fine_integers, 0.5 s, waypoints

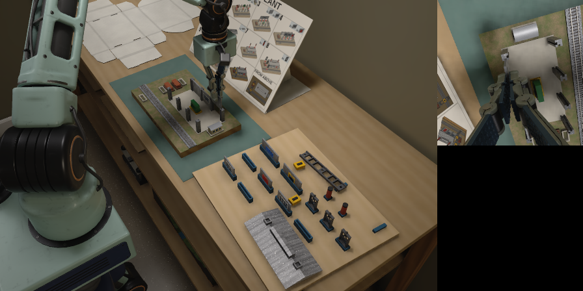R 510 248 111, 0 0 -100, -100 1 0, 2. Base. Camera 22 -524 871, 37 58 -73, 83 -55 -2
50962,24839,11058,22023,-22333,-14,183,0,0,0

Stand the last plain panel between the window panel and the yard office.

50962,24829,9712,22029,-22333,-23,4,-3,-1,0
